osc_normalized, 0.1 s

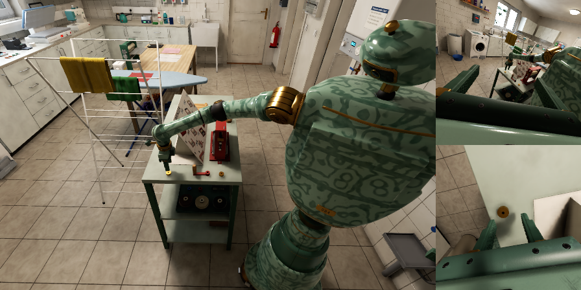R 156 -721 62, -1 1 -100, -85 -53 1, 50. L 438 102 494, -21 -98 -7, -98 20 9, 110. Base. Camera 679 -114 834, -66 -39 -64, -52 85 2

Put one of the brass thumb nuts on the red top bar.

[0.019, 0.002, -0.032, -0.001, 0.000, -0.014, 0.09, 0.000, 0.000, 0.000, 0.000, 0.000, 0.000, -1.00, 0.000, 0.000, 0.000]
